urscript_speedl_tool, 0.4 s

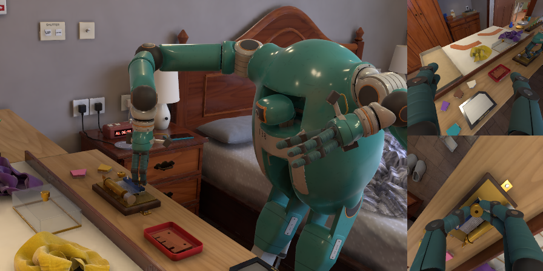R -140 560 1295, 0 100 -1, -9 -1 -100, 15, tips 0 -16 145, 12 15 146, -12 16 146. L 195 323 932, -91 41 -8, -1 17 99, 126, tips 0 75 145, 12 -74 147, -12 -74 147. Base. Camera 630, 2 31 95, 100 -7 0

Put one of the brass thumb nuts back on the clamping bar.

speedl(in_tool([-0.007, 0.006, 0.000, 0.00, 0.00, 0.00]), a=5) # right
rq_move(255) # right
set_thumb([0.000, 0.000, 0.000]) # right
set_index([0.000, 0.000, 0.000]) # right
set_middle([0.000, 0.000, 0.000]) # right
speedl(in_tool([0.000, 0.000, 0.000, 0.00, 0.00, 0.00]), a=5) # left
rq_move(0) # left
set_thumb([0.000, 0.000, 0.000]) # left
set_index([0.000, 0.000, 0.000]) # left
set_middle([0.000, 0.000, 0.000]) # left
set_base([0.000, 0.000, 0.000])
